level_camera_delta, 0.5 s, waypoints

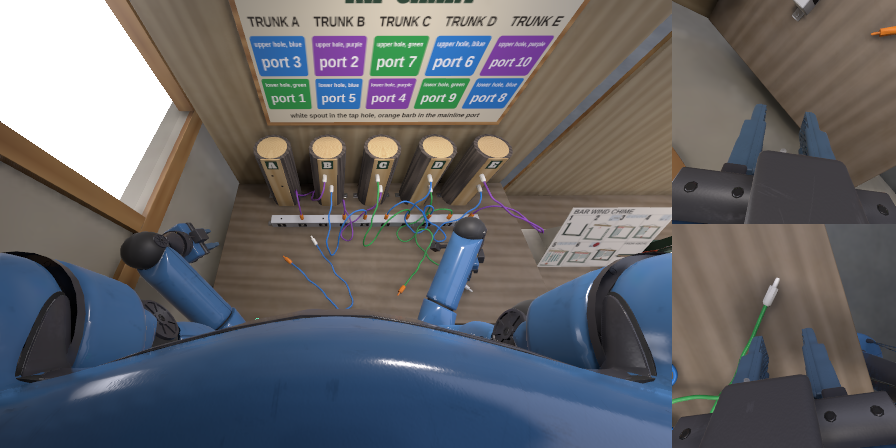R 435 752 216, 32 91 -26, -18 -21 -96, 36. L -381 616 275, -1 87 49, 53 42 -74, 36. Base. Head 0 62. Camera 1738, 0 88 47, 100 0 0

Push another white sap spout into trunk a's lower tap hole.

R540527491512554478500
